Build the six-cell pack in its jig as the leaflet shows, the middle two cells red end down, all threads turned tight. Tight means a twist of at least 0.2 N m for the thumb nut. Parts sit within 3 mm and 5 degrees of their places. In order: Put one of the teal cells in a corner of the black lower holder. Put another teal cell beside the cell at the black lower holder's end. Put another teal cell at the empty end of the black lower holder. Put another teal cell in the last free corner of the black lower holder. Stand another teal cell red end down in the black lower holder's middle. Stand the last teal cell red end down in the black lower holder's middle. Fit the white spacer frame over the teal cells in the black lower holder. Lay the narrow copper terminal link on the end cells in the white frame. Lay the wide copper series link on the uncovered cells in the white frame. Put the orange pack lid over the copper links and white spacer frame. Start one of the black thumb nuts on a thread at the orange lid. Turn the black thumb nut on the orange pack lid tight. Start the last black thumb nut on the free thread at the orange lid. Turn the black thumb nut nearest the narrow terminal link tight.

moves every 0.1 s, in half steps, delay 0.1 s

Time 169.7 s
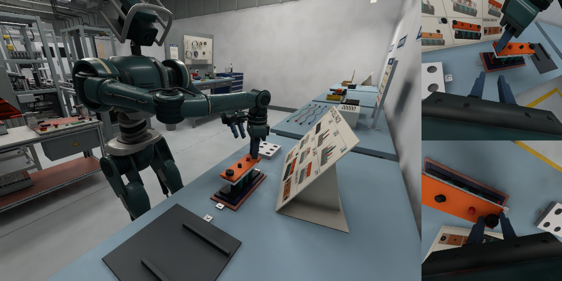C522 R545578419501600500500500600032e474525392 L538572453522560423411481459028e505563563

R500500500500500500500
R500500500500500500482
hold
hold
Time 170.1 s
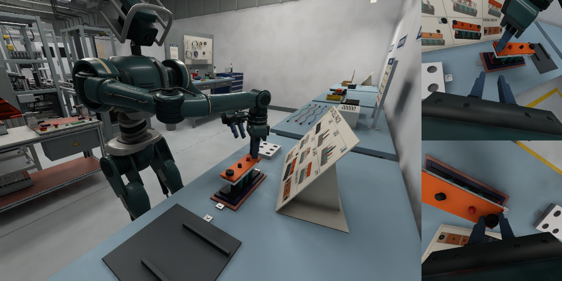C522 R545578419501600500498500600025e474525392 L538572453522560423411481459028e505563563

hold
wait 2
R500500500500546500500
R500500500500592500500
R500500500500608502500
